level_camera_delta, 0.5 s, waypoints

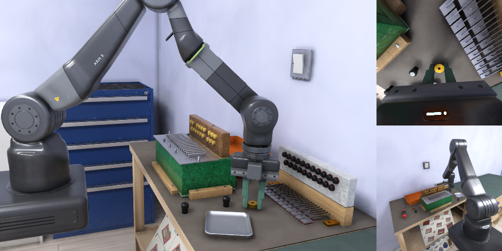R 164 370 751, -1 100 0, 97 1 -24, 24. Base. Camera 387, 0 23 97, 100 -1 0

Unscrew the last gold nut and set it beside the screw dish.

R499503501500500499513
